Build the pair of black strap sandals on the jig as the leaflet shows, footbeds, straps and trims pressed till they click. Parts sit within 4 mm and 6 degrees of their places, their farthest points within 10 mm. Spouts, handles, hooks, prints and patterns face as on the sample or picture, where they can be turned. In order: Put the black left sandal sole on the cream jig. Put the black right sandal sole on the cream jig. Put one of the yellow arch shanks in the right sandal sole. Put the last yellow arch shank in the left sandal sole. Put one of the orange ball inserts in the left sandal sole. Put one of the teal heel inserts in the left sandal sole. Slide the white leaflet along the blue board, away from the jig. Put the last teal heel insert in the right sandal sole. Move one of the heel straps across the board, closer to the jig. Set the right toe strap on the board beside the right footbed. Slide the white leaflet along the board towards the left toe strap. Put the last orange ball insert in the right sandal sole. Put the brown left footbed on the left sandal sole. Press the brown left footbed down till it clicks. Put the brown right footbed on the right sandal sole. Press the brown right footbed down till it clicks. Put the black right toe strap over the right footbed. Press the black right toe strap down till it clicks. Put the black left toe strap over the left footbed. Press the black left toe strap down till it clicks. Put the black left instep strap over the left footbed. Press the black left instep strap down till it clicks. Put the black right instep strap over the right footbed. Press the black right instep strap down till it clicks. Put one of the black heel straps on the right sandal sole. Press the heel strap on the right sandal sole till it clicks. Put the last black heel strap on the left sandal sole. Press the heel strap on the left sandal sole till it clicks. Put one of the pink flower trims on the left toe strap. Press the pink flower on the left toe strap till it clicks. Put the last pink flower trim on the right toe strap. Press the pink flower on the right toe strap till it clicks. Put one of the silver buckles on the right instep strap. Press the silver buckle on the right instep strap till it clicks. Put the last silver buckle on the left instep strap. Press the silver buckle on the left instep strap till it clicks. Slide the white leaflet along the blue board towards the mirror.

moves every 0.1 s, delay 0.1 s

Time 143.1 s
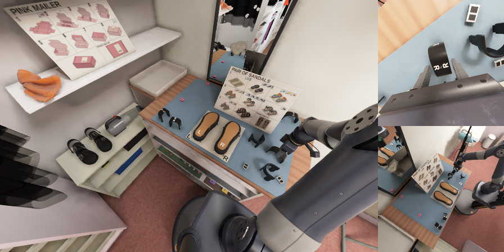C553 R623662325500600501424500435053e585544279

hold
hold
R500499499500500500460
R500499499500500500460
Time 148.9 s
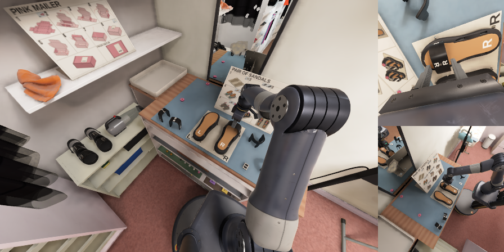C553 R568650366499600501441500419050e558547294

hold
hold
hold
hold
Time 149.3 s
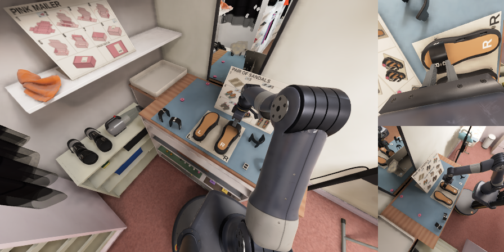C553 R568650366499600500441500419024e558547294

R500502499
R500507499
R500511499
R501513499
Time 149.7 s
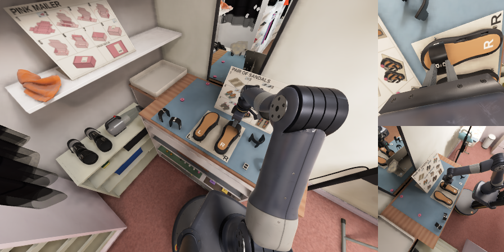C553 R568651366499600501441500419024e558548295

R501518499
R500520499
R500520499
hold
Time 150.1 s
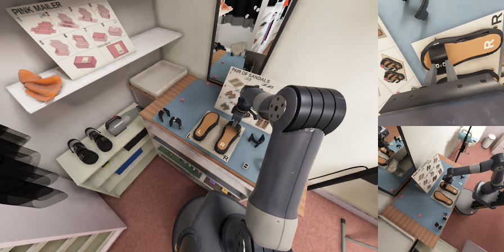C553 R568652367499600501441500419024e558548297

hold
R501518499
R501514499
R501508499
R501502499
R501496499
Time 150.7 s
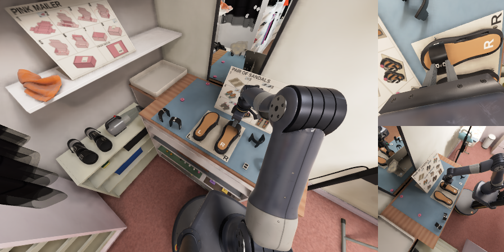C553 R568651366499600500441500419024e558548296

R501493499
R500493499
hold
hold
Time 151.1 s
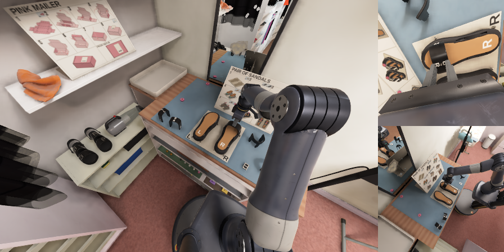C553 R568650366499600500441500419024e558547294

hold
hold
hold
R500500499
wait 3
R510493495502502500540
R521487491503504499540
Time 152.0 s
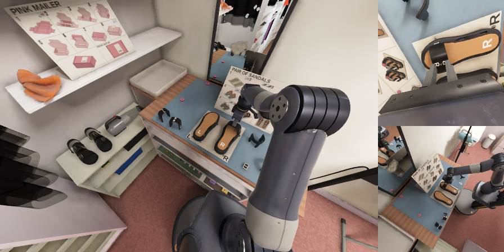C553 R569649366499600501440501420024e558546293

R537485486504507499540
R550487483506510499540
R559489482508512499540
R561491483508513499540
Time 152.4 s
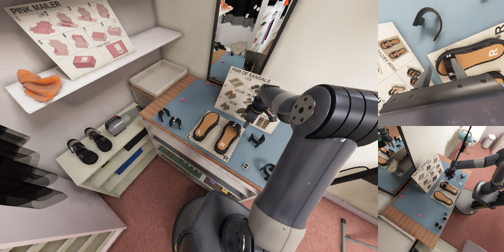C553 R589644360501599510430508429060e566541285

R563493485509514499540
R563495488510515499536
R563495491510515500500
R563496494510515501500
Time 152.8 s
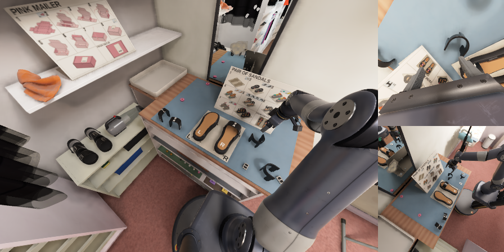C553 R616641355505597523416517448096e576541280

R563497499511516501500
R564499503512517502500
R563500510514518503500
R562500517515519504500
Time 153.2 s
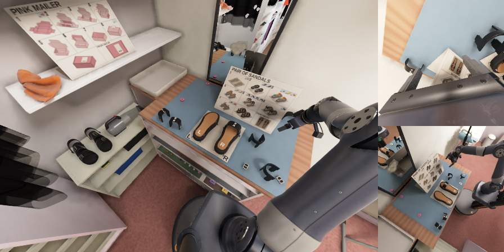C553 R644641357509592538406520474105e589547279

R558502528516520505500
R552504537516519506500
R544506546516519507500
R535508553516517507500
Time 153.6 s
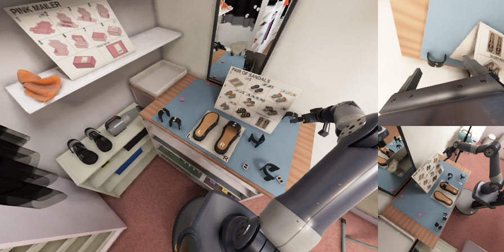C553 R667642372514583555401513506105e602562286

R525512556514514507500
R516515553512512506500
R507516540509508504500
R502514524506504502500
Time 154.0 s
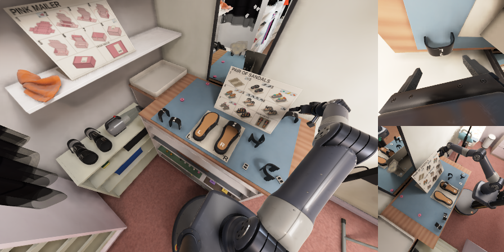C553 R675649393517574565403501524105e608583296

R499508511
hold
R498499501500500500500
R499499500
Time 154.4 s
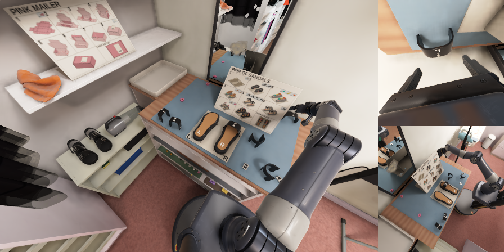C553 R675651396518573567403500526105e608587297

hold
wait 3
R499498499
hold
hold
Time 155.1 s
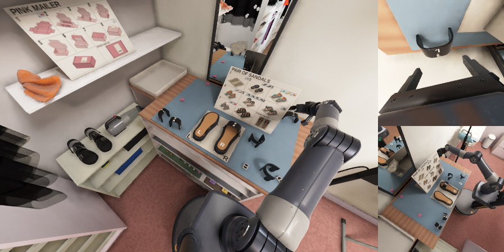C553 R675651396518573566403500526105e608587297

hold
R499511500
R500523501
R500533501
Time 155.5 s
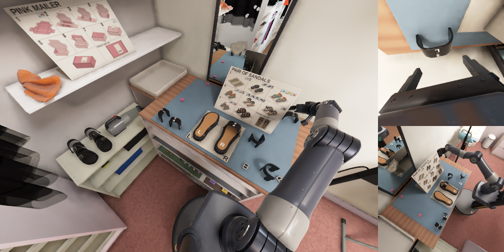C553 R675654396517573566403500526105e609590298

R500535499
R499528499
R500516499
R499506499
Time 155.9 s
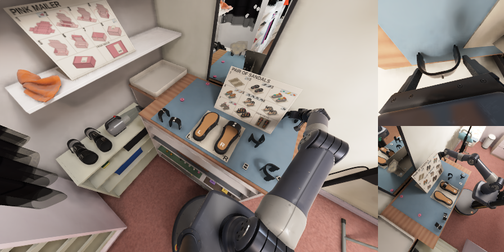C553 R675667397517573566403500525105e610597299

hold
hold
hold
R500499499500500500460
R500499499500500500460
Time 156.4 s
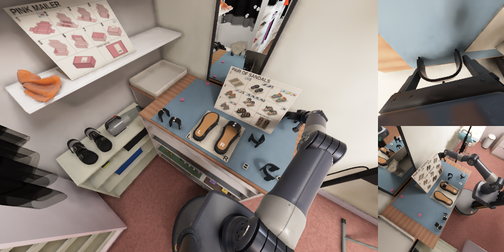C553 R675668397518573566403500526105e610597299

R500499499500500500460
R500499499500500500460
R499499499500500500490
R499499499500500500490
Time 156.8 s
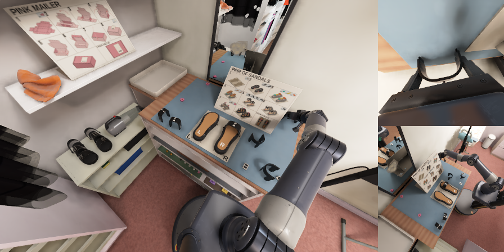C553 R675668397517573566403500526093e610597299

R499496499500500500490
R499482497
R498465494
R495450485500501500500
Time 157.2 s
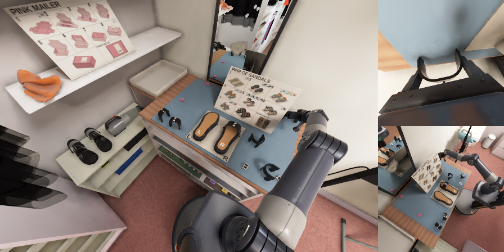C553 R675663396518573566403500526093e609591298

R491444476
R486444467500502501500
R481450460500503501500
R475455455499504500500
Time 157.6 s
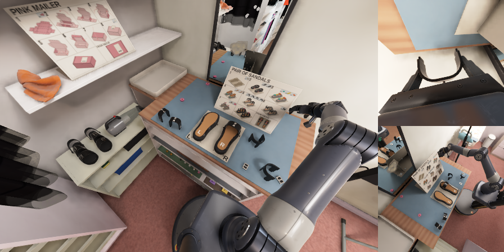C553 R670641385519573566404499528093e602564288

R470462454499504500500
R462468456499504501500
R454474459499505501500
R446481467499505500500
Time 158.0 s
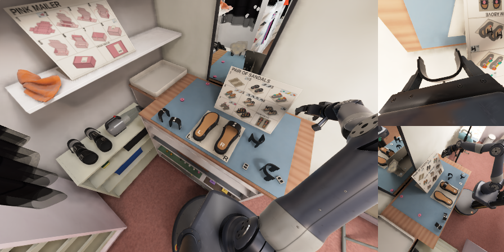C553 R656625366523573564406499534093e587542273

R440487475499505500500
R437493485500505501500
R437498493500505501500
R442501500500504500500
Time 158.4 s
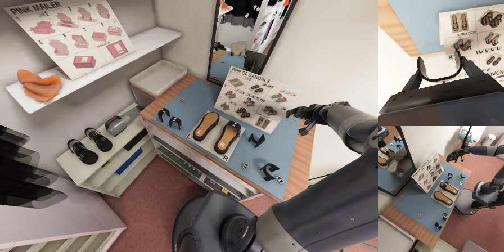C553 R631620357528573562409499542093e569531263

R451503504500503500500
R458504506500503501500
R463504507
R465505508500502500500
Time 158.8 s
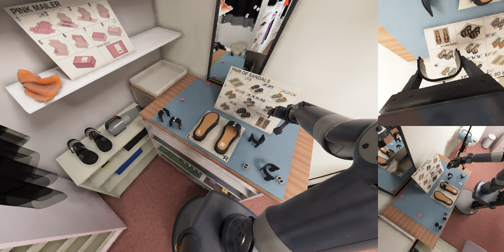C553 R611622358531573560411499547093e562529262

R465506509500502500500
R464506511501502501500
R461508512500502501500
R456511515500503500500
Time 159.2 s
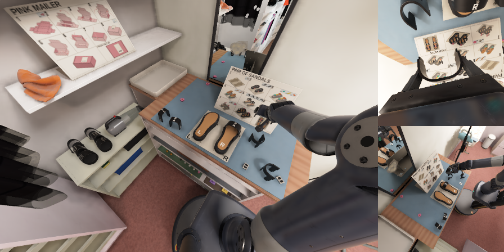C553 R595625363533573560413499549093e557529265

R450513519500503500500
R446515522501503501500
R444518524501503501500
R443521526
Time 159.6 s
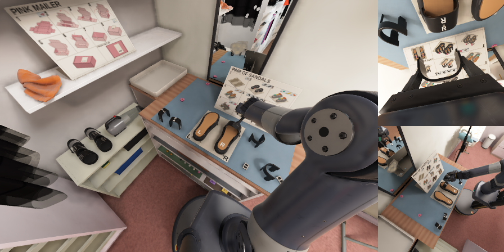C553 R573631371536573558415499553093e549533275

R446522527501502500500
R448526528501502500500
R451530526500502500500
R458534522
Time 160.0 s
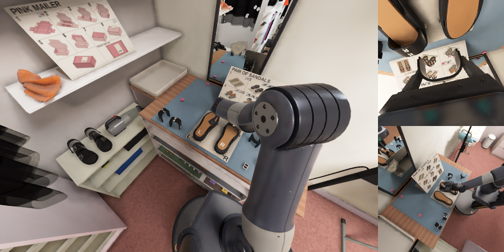C553 R549642383538573557417499556093e537544290

R468536518501501501500
R483528510
R493519504
R498508500500500500500
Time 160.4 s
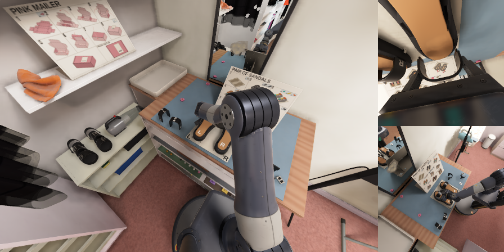C553 R538655390538573557418499557093e531553299

hold
hold
hold
R501499499
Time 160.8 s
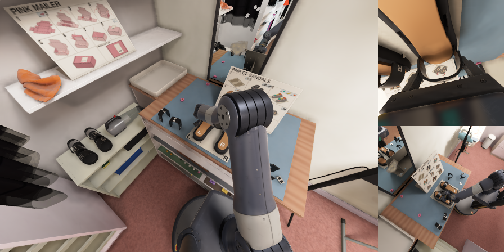C553 R537657390539573556418499557093e531554300

hold
R502499499
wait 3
R501499499500496500500
R500499500500493499500
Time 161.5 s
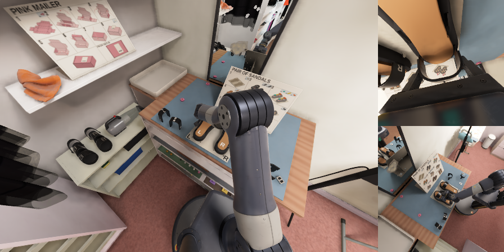C553 R538657390538573557418499557093e531553299

R500499500500492499500
R500499500499492499500
hold
hold
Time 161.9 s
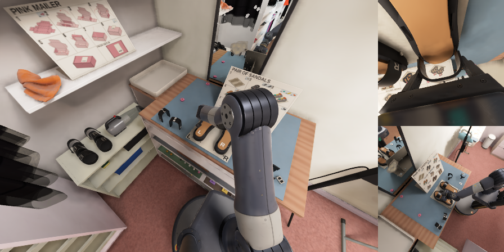C553 R537657390533573560412501547093e533552299

hold
R501502500
R501504500501500501500
R501505500
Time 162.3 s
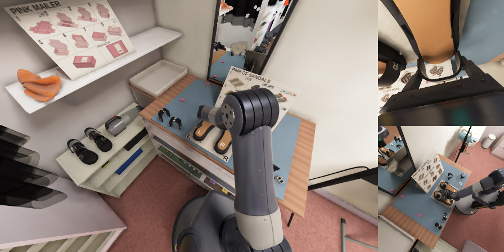C553 R538658391532573560412500547093e533553299

R501505499
R500507499
R500508499
hold
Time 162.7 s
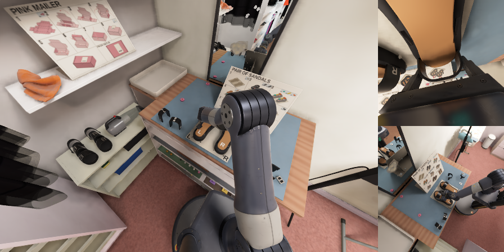C553 R538661391532573561412500547093e533555301

hold
R501500499500500500510
hold
hold
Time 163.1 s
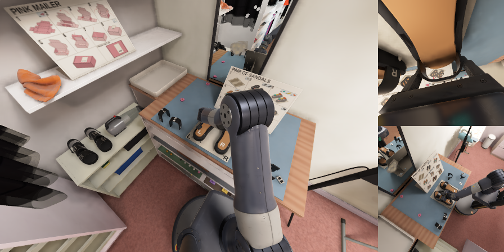C553 R538661391532573561412500547103e533555301

R500499499
R500499499499500501500
R500495499497500502500
R500491499494500504500
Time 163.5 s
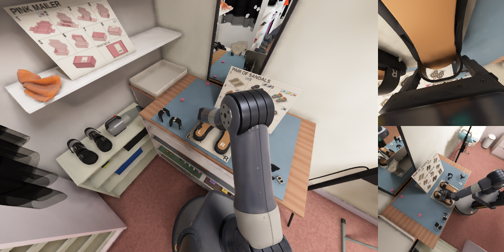C553 R538661391531574559412500547103e533554301

R500490498491500505500
R500492498490500505500
R500492498489500506500
R500491498488500507500
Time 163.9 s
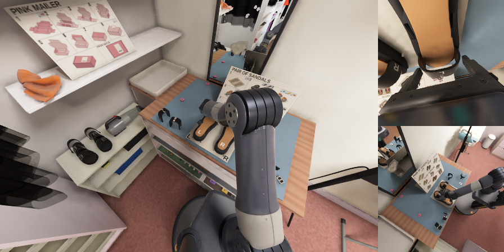C553 R537657390525584547412500547103e536553300

R500489497485500508500
R500488497482500510500
R498488496480500511500
R498488496479500512500
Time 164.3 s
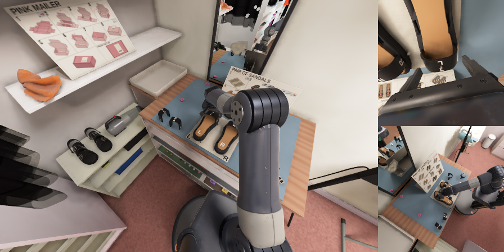C553 R537653389513596524412500547103e540554302

R498489496480500511500
R499491496483500509500
R499495497490500505500
R500498498
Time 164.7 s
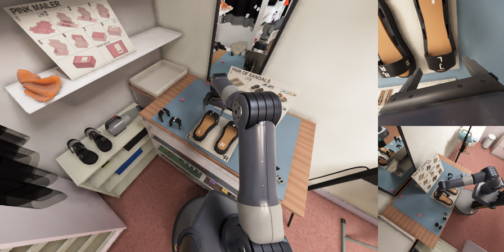C553 R536649388500600501412500547103e543562308

hold
hold
R501499498500500500460
R500499498500500500460
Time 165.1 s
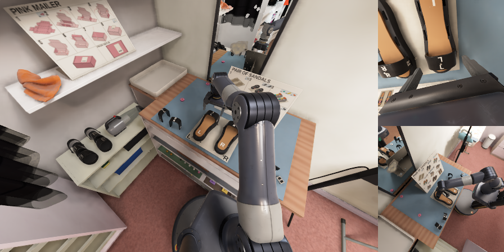C553 R536649388500600500412500547099e543562308

R500499499500500500460
R500499499501500500460
R501499499501500500460
R501499499500500500464
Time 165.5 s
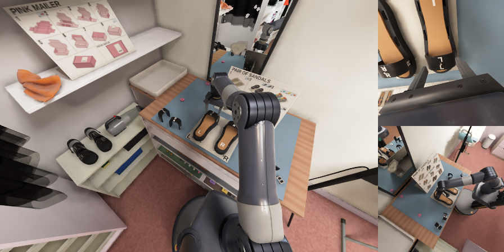C553 R536649388500600501412500547063e543562308

R500499499
hold
hold
hold
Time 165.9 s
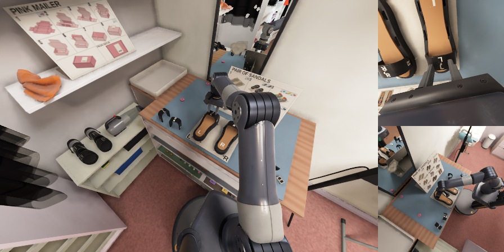C553 R536649388500600500412500547036e543562308

R500500499
R501506498
R501513498
R500516498
R500516499500499500500
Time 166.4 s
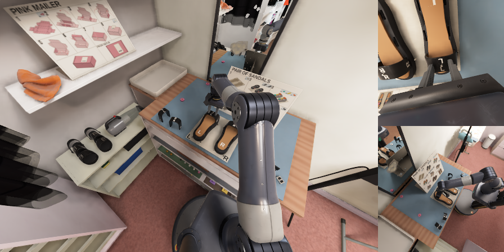C553 R536652388500600501412499547036e543563309

R500519499
R500521498499500500500
hold
R500520499
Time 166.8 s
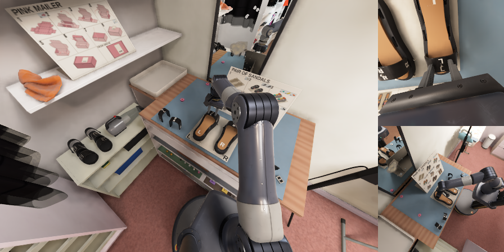C553 R536652389499600502411498546036e543563310

R500519499
R500517499
R500511499
R500505499
R500498499
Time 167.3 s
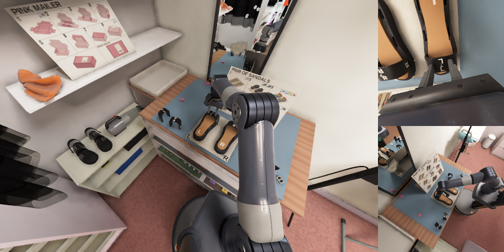C553 R536652388499600501411499546036e543563309

R500493499
R500492499
hold
hold
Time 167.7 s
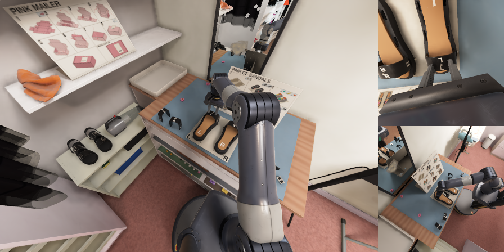C553 R536650388499600500411499546036e543562308

hold
R501493499
R500486499
R500484499
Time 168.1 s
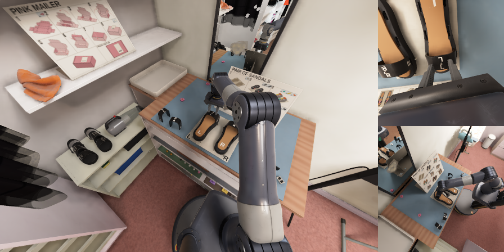C553 R536647388499600500411499546036e543561308

R500486498
R501491498
hold
hold
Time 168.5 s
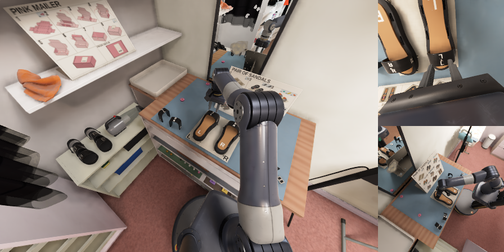C553 R536643388499600500411499546036e543560307

hold
hold
R500499499
R499499499
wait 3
B500502500
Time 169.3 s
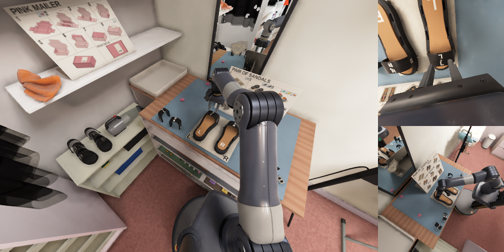C553 R536643388499600500411499546036e543560307

B500508500
R500500499 B500517500
B500527500
B500536500
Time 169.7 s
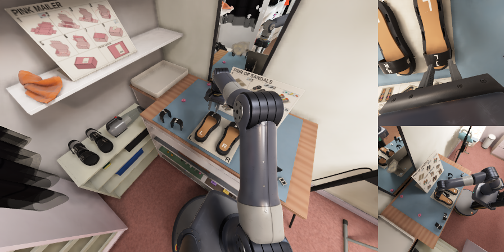C553 R536644388499600500411499546036e543560307

B500544500
B500551500
B500556500
B500561500
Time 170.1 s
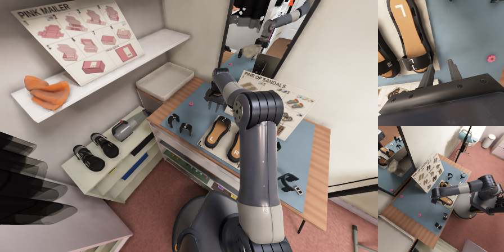C553 R536644388499600500411499546036e543560307

B500565500
B500569500
B500569500
B500570500
